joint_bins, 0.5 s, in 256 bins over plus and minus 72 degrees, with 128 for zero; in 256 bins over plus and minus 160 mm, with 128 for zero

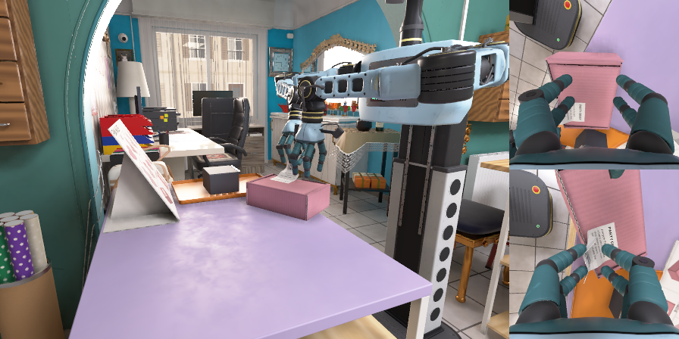R joints 87 65 -102 137 66 -64 67, 387 -145 932, 26 22 -94, 95 13 30, 20, tips 19 -18 131, 19 18 131, -19 18 131, -19 -18 131. L joints 82 21 -90 100 82 -85 -74, 423 1 937, 1 -5 -100, 89 46 -2, 60, tips 19 38 131, 19 -38 131, -19 -38 131, -19 38 131. Torso joints 721. Base. Camera 908 674 1130, -41 -88 -23, -90 43 -1

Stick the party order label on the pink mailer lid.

127 133 127 130 126 136 107 46 128 127 128 128 128 128 128 128 128 128 129 128 124 120 124 120 124 129 127 137 128 128 128 128 128 128 128 128 128 128 128 128 128 128 128 128
